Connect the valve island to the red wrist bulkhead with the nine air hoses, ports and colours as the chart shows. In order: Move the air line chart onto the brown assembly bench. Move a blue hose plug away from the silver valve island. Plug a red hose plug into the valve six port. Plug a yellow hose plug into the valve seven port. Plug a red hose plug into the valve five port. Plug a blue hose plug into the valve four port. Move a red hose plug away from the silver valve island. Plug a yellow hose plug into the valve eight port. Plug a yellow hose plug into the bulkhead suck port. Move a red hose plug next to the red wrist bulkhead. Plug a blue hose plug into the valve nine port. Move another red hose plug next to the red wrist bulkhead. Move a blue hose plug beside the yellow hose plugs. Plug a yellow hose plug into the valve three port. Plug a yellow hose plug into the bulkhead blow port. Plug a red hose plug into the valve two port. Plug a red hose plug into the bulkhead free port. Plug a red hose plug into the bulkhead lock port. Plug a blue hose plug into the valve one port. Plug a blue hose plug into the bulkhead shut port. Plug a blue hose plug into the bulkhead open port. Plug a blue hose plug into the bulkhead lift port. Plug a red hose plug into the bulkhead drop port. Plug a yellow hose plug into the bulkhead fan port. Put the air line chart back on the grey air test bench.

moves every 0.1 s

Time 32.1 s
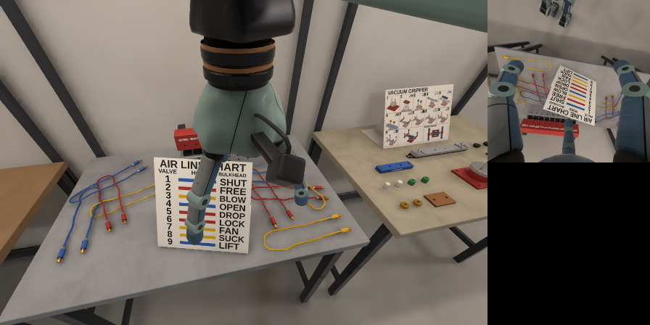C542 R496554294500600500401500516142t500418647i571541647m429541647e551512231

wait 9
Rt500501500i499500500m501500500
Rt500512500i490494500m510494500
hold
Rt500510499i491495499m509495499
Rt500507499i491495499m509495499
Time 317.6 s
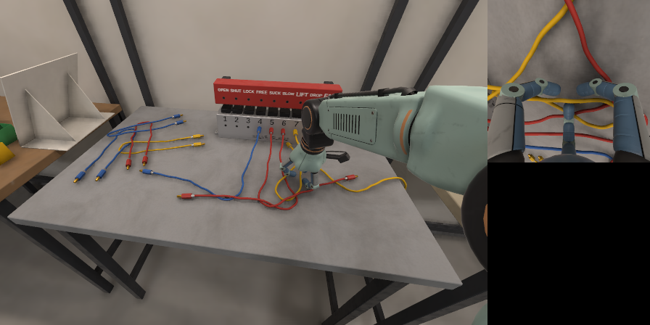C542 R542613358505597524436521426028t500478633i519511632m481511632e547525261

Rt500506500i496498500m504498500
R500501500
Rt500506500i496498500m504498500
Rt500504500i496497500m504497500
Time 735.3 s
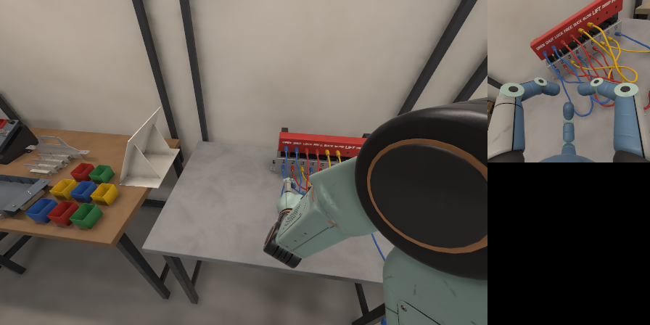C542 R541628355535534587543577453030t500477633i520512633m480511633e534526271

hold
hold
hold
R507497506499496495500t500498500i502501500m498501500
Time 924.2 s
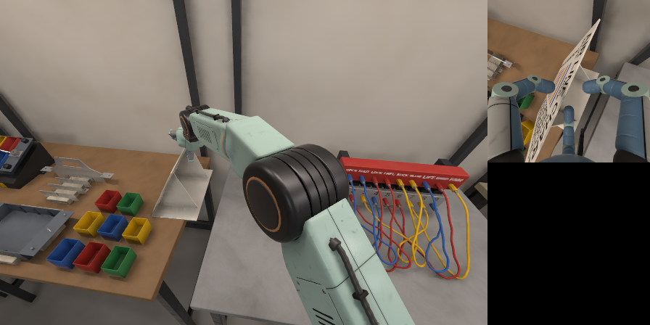C542 R444614401465573559586550490046t500469633i527515632m473516633e512551291

R488520501
R493513501
R496508500
R497505500
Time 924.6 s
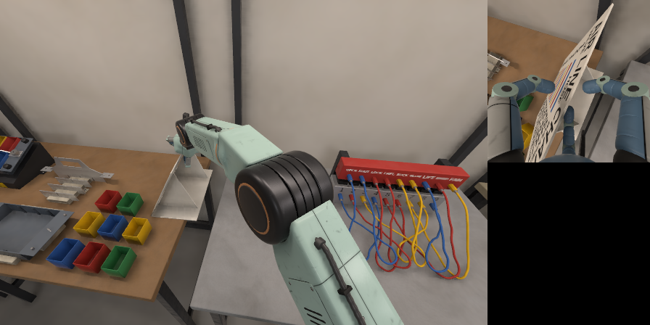C542 R441619401465573559586550490046t500469633i527515632m473516633e509555292

hold
hold
hold
R499500500t500504500i496498500m504497500
hold
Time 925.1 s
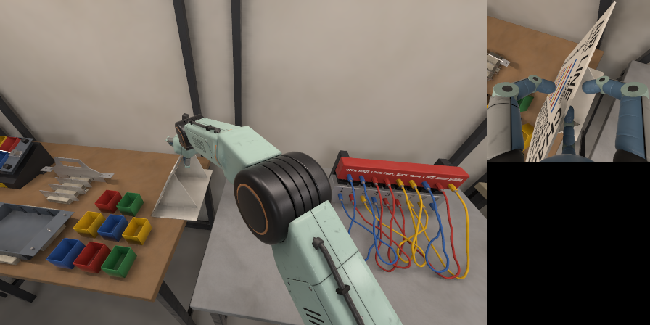C542 R441619401465572559586550490043t500471633i525515632m474515633e508555293

R499500500t500503500i496498500m504497500
Rt500506500i496498500m505498500
Ri496498500m505498500
Ri496498500m505498500
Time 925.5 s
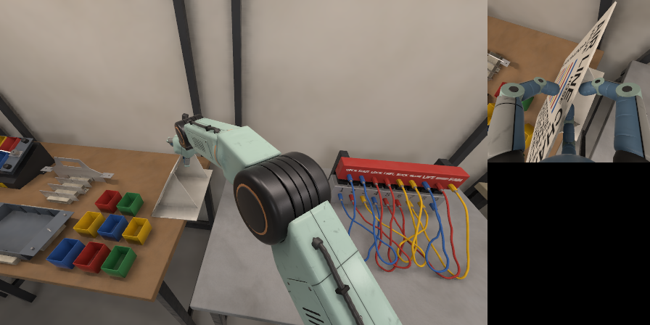C542 R441619401465572559586550490032t500476633i521513632m479512633e508556293

Rt500503500i496497500m504497500
Rt500503500i496497500m504497500
Rt500503500i496497500m504497500
Rt500504500i496498500m505497500
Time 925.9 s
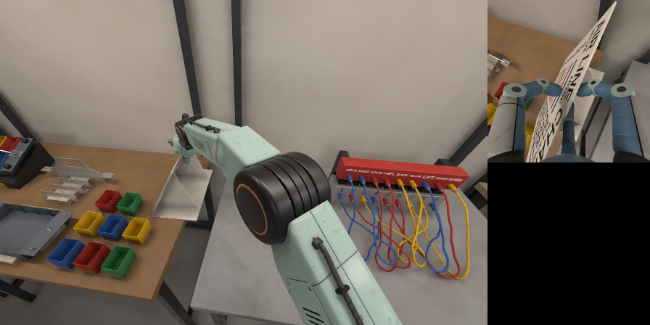C542 R441619401465572559586550490021t500480633i516509633m485509633e508555293

Rt500504500i496498500m505498500
Rt500504500i496498500m505498500
Rt500504500i496498500m505497500
R500499500t500505500i496498500m505497500
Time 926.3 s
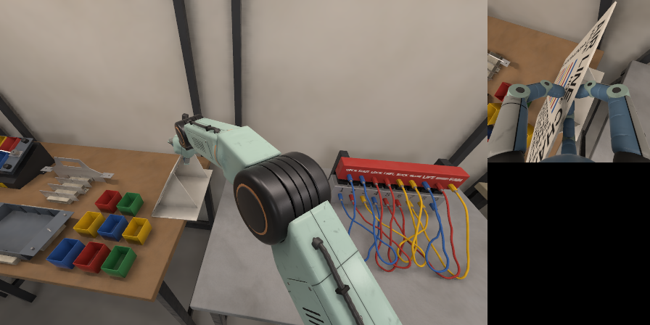C542 R441619401465573559586550490011t500485633i512507633m490506633e508555293

R500496500t500505500i496498500m505497500
R500492500t500505500i496497500m505497499
R501487500t500505500i496497500m505497499
R502482500t500501498i499499499m502498498
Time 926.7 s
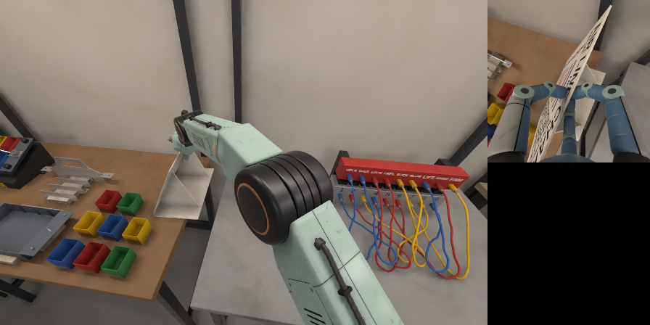C542 R441615401465573559586550490003t500489635i508505634m494505634e509555292

R505478499t500508493i491494492m510492490
R506476499t500515487i482490482m518487480
R507478499t500520483i478487476m523484473
R507482499m521485476
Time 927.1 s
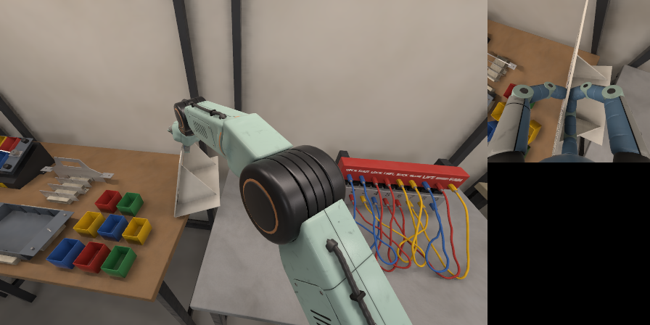C542 R444606401465572559586550490001t500489633i507504631m497505632e511551291

R504490499m521484475
Ri478487477
Rt500519484
hold
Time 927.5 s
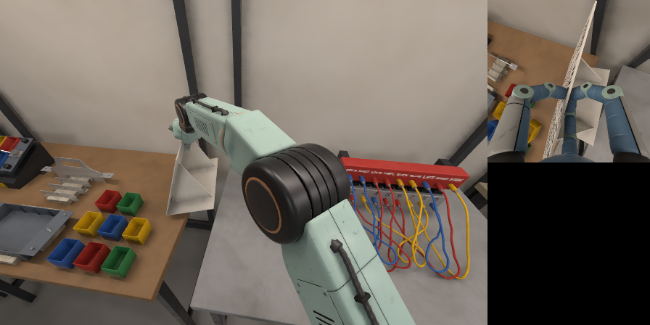C542 R444604401465573559586550490001t500490633i507504631m497505632e511550290

hold
R506499496500499500500
R512498492500498500500
R520496487500497500500
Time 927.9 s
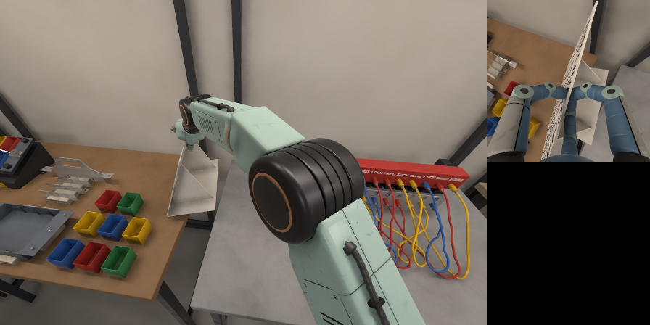C542 R447604399464572559586550491000t500490633i507504632m497505632e514547288

R527496481499496500500
R535495476499494500500
R541495473500492500500
R543494471500490500500
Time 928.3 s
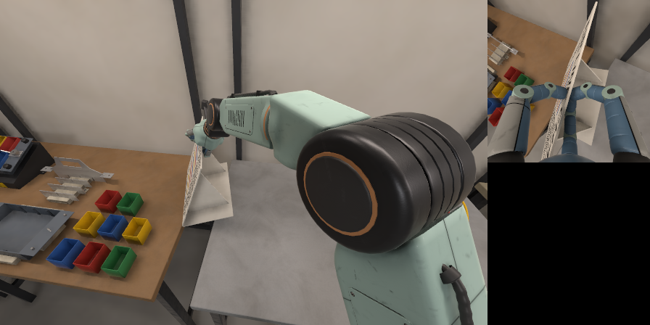C542 R463602387458572555586550501000t500490633i507504632m497505632e525534280

R544494471499489500500
R543495471499489499500
R543496471499488499500
R543496470499487500500
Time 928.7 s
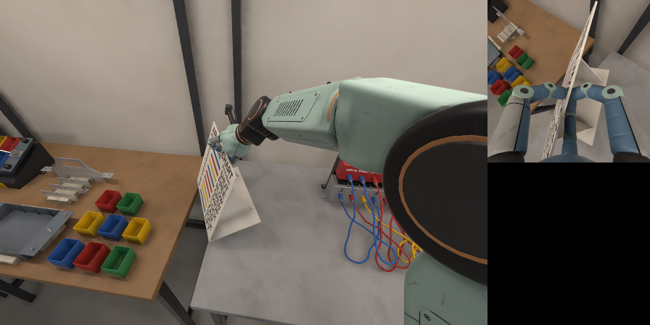C542 R482600374449572547585550516000t500490633i507504632m497505632e537524269

R543496470499486500500t500519485i478486476
R543497469499486500500
R543498469499485500500
R541498469499485500500
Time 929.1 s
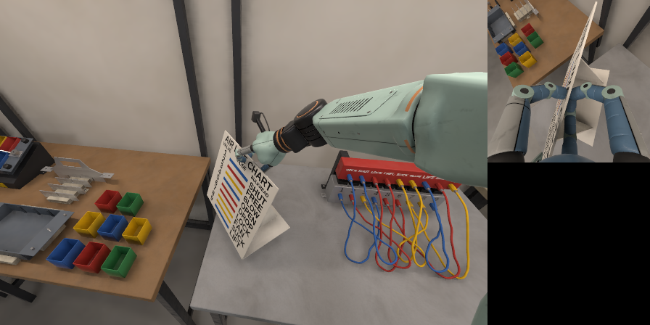C542 R500599359440572535580550533000t500490633i507504632m497505632e546519260

R541499469499486499500
R542499469499485499500
R542499468498485500500
R541499469498486500500
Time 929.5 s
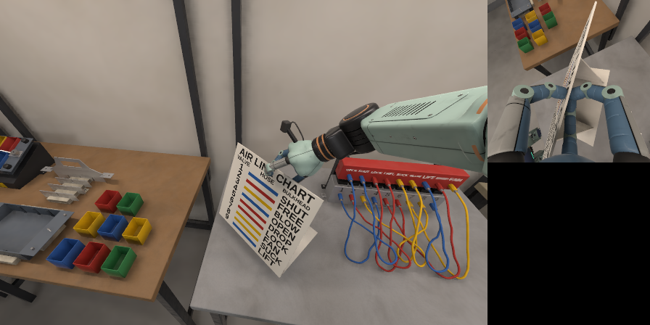C542 R518599345434572522571550549000t500490633i507504632m497505632e551516254

R541500469499486499500
R541499469499486499500
R542499468498486500500
R542500468498487500500i478486475
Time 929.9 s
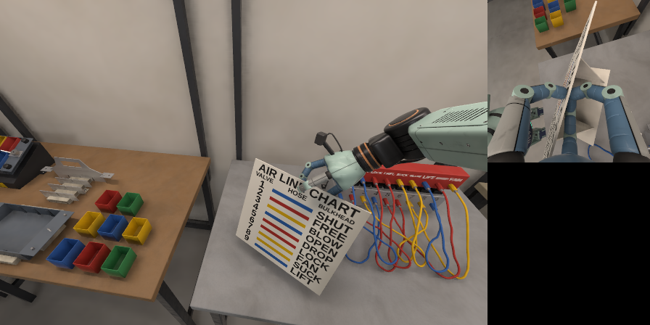C542 R536598330431572509561550562000t500490633i507504632m497505632e555516251

R542501469499487500500
R542501469499488499500
R542501470499490499500
R542501469498490500500
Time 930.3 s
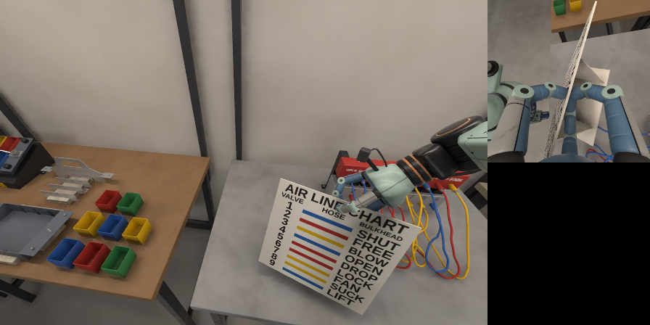C542 R552599318431573499551549570000t500490633i507504632m497505632e558515249

R543502470498491500500
R544503470499494499500
R544504470499496499500
R544504470
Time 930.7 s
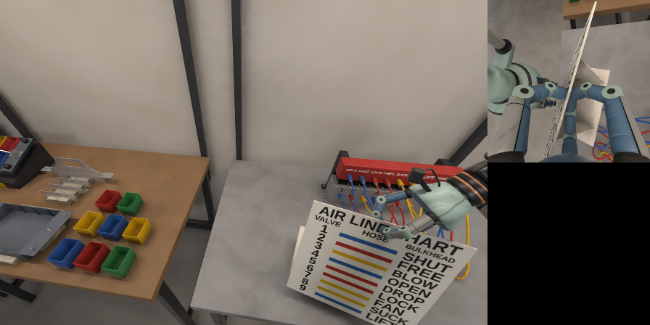C542 R572600303432573493545549575000t500490633i507504632m497505632e563516249

R544505471
R540508473
R535510476
R526514482
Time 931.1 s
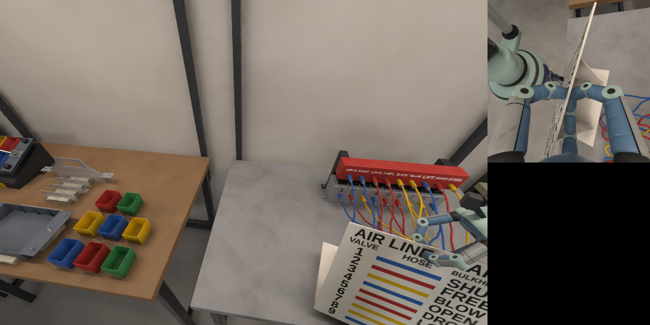C542 R588604292431572493545549575000t500490633i507504632m497505632e570517249

R516518487
R507518493
R502515497i477486474
R500509499
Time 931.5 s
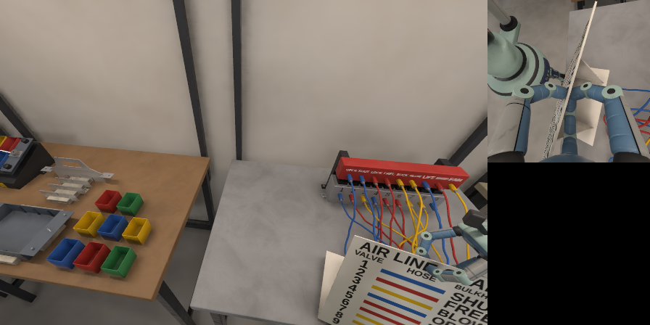C542 R591611289432573492544550574000t500490633i507504632m497505632e574519251

hold
hold
hold
R499500495
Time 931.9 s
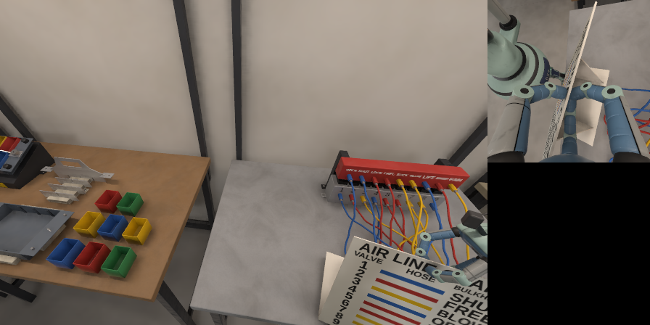C542 R591612289432573492544550574000t500490633i507504632m497505632e574519251

R497501490
R497502491t500518486
R498502496
R502504505
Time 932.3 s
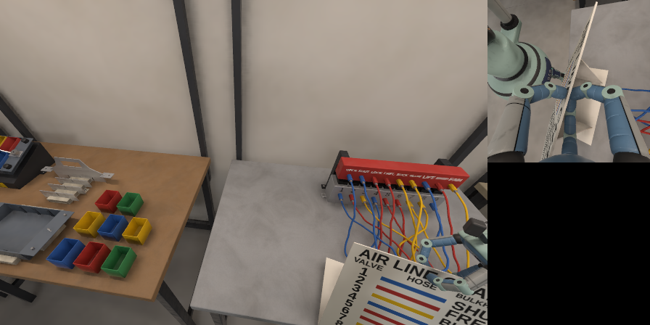C542 R590613286432573492545550574000t500490633i507504632m497505632e573519250

R505505512
R506507515
R506508516
R506508514
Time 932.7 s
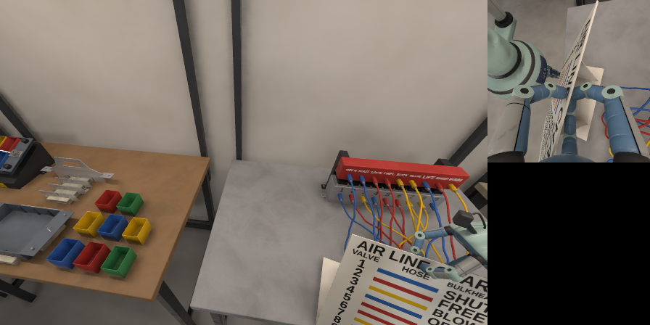C542 R592616292432573491544550574000t500490633i507504632m497505632e577521254

R504506511i478487477
R502504507
hold
hold
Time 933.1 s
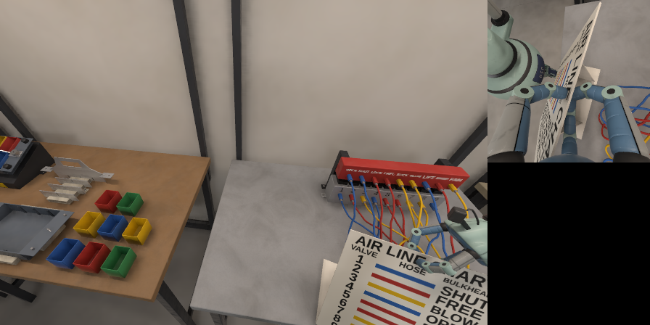C542 R593617295432573491544550574000t500490633i507504632m497505632e579523257

hold
R502500503
R503500508
R505500513
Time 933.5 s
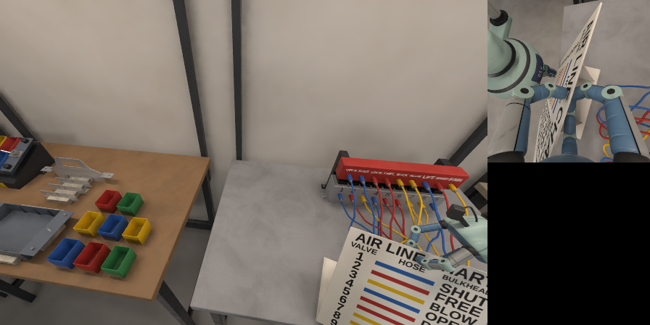C542 R594617297432573492544550574000t500490633i507504632m497505632e580524258

R506500515
R507500517
R507499518
R507499518
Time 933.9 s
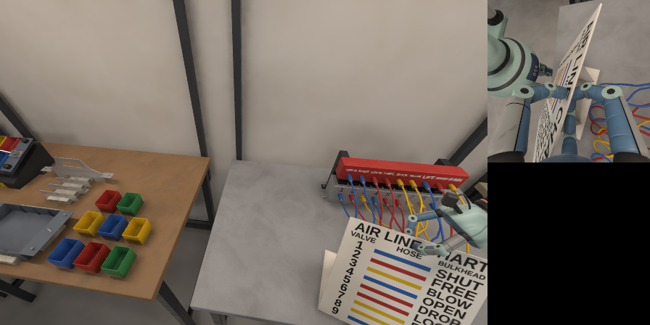C542 R597617304432573491544550574000t500490633i507504632m497505632e583527262

R508500517
R507500517
R507501516
R506502514
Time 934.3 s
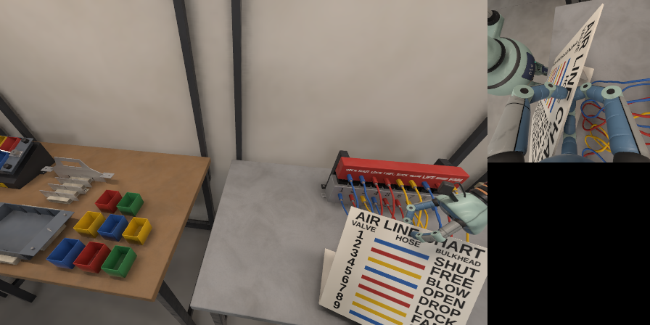C542 R601617312432572491544550574000t500490633i507504632m496504632e586530266

R505503513
R504503510t500519483
R503504507
R501504504t500520484
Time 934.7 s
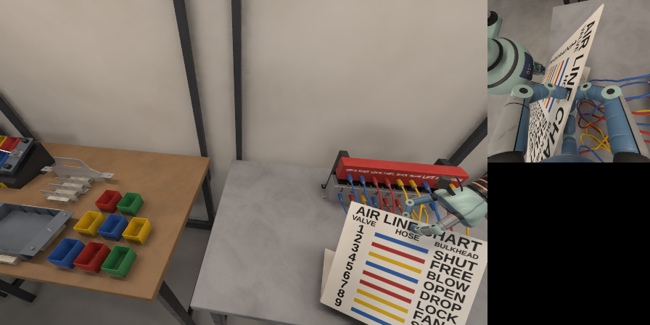C542 R602616315432572491544551574000t500489633i507504632m496504632e588533269

hold
hold
R500502502
R501501503
R502500506
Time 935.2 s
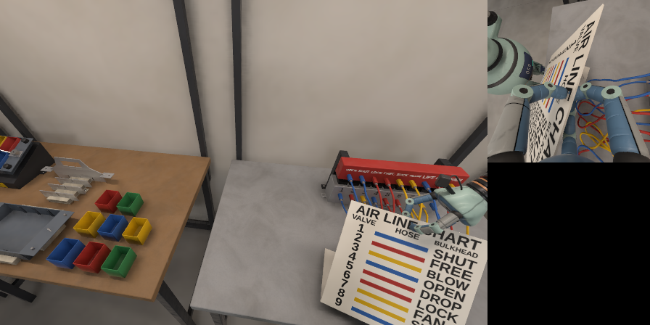C542 R603616316432572491544551574000t500489633i507504632m496504632e588533269

R503500508
R504500511
R505500513
R506500514
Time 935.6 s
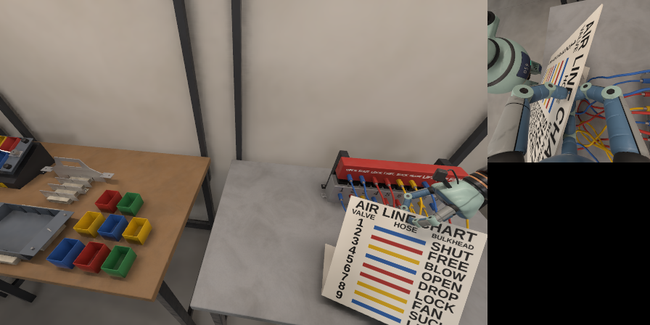C542 R605616321432572491544551574000t500489633i507505632m496504632e590536271

R506500514
R504500512
R503500508
R502499505
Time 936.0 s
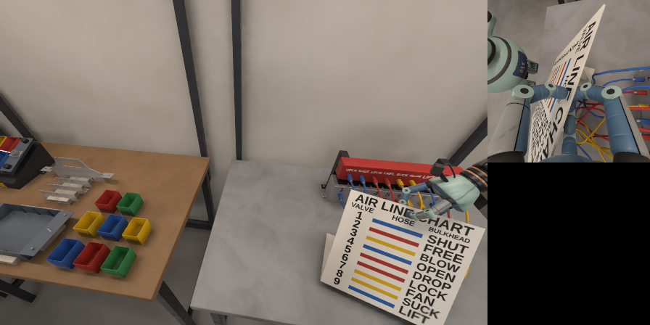C542 R606616325432573491544551574000t500490633i507505632m496505632e591539274

hold
R501500501
hold
hold
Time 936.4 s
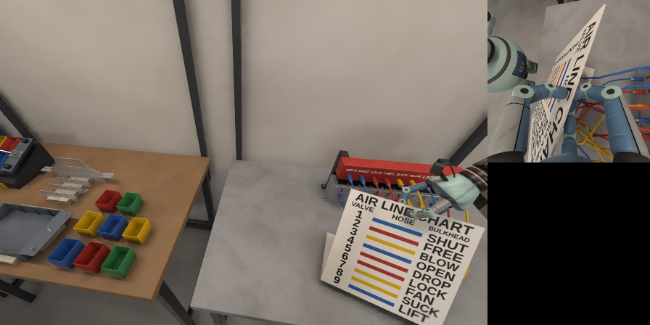C542 R607616326432573491544550574000t500490633i507505632m496504632e592540275

hold
hold
hold
hold
R499500499
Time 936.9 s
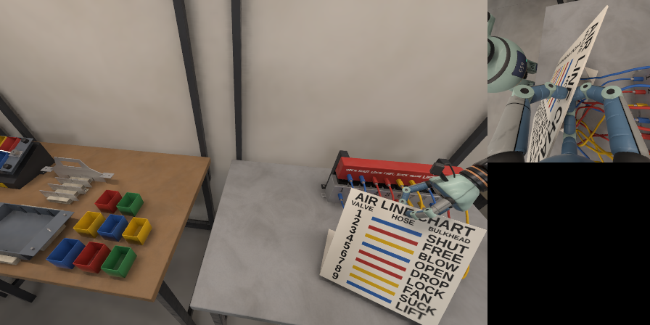C542 R607616326432573492544550574000t500490633i507505632m496504632e592539274

R498502497
R498502495
R497502493
R496502492
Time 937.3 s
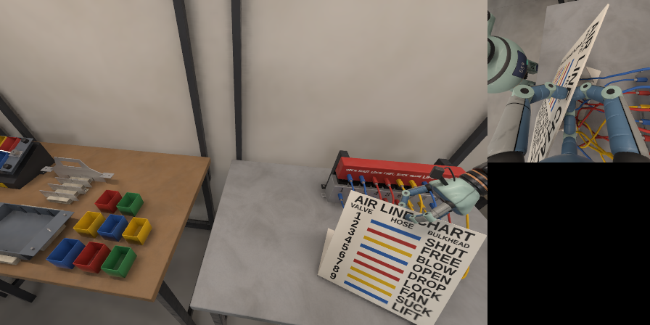C542 R605617323432573492545550574000t500490633i507504632m496504632e591538273

R496502492
R497502494
R498502496
hold
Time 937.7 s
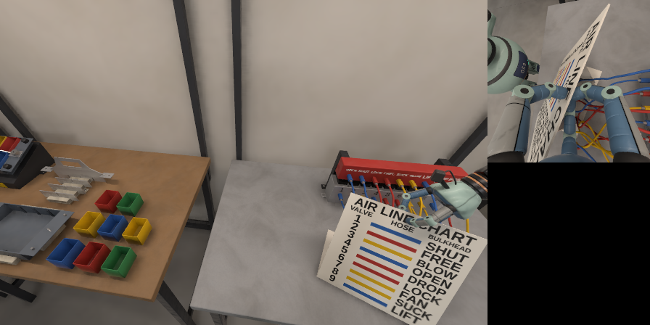C542 R604618321432573492545550574000t500490633i507504632m496504632e590536272

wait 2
Rt500510493i488493490m512492489
R499501500t500500499i499500500m501500500
Rt500498500i502501500m498501500
Rt500496500i503502500m497502500
Rt500490500i508505500m490505499
R500500500t500477500i518510501m480510500
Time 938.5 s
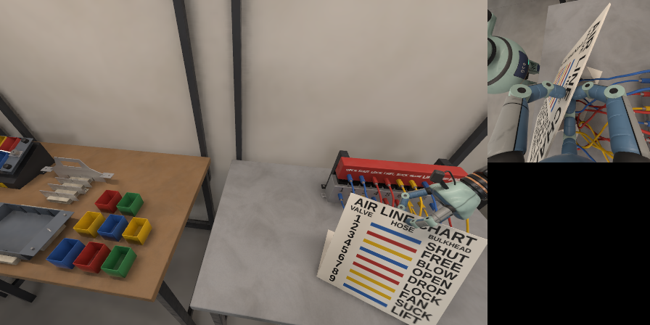C542 R604618321432573492544550574009t500485633i510506632m492507632e590536272

Rt500479505i522513508m475513508
R500499500t500485505i518510507m481510507
R501496502
R503490506
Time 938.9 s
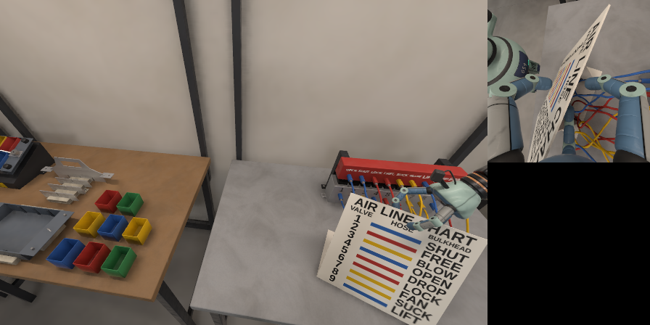C542 R604617321432573492544550574057t500463638i531518639m469519639e590536272

R505482511m498500501
R507474514
R509468517
R509465518
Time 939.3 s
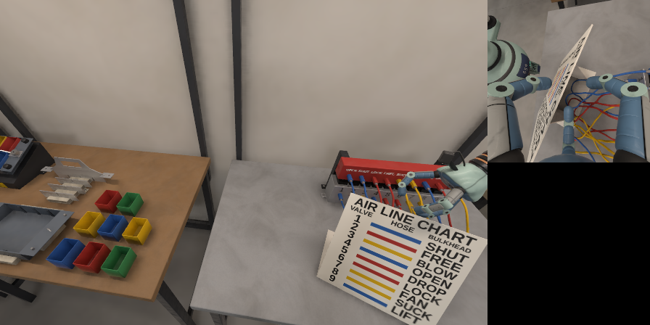C542 R608606327432573491544550574059t500463638i533519639m467519640e591538273

R508465517t500499501
R506464514
R504469509
R501482504
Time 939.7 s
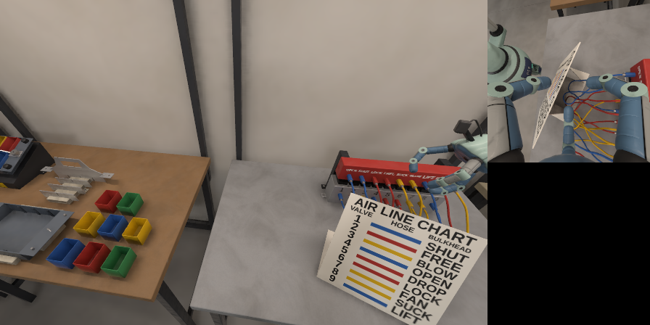C542 R610591333432573491545550574060t500462639i533519639m467519640e593541276

R500494501
hold
hold
hold
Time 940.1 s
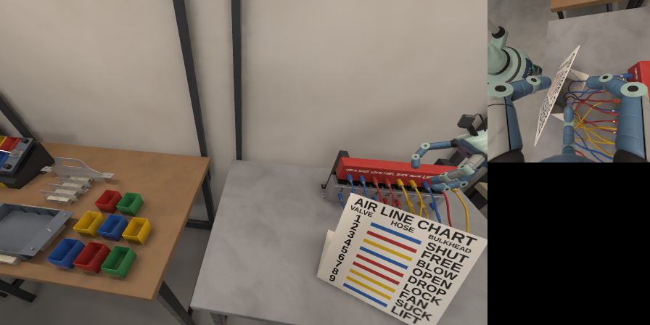C542 R610589333432573492544550574060t500462639i533519639m467519640e593542276

hold
hold
hold
hold
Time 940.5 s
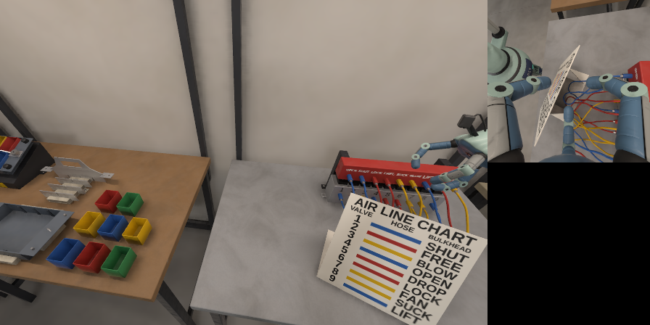C542 R610589333432573492544550574060t500462639i533519639m467519640e593542276

hold
hold
hold
hold
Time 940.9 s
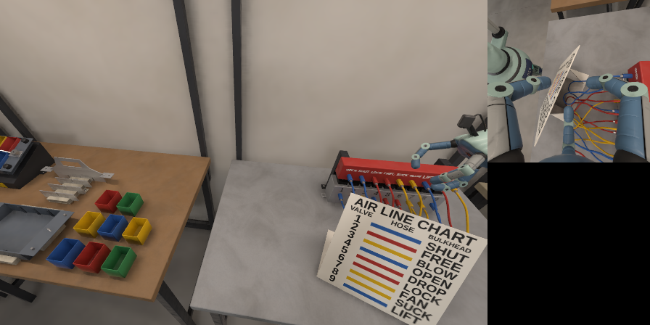C542 R610589333432573492544550574060t500462639i533519639m467519640e593542276

done
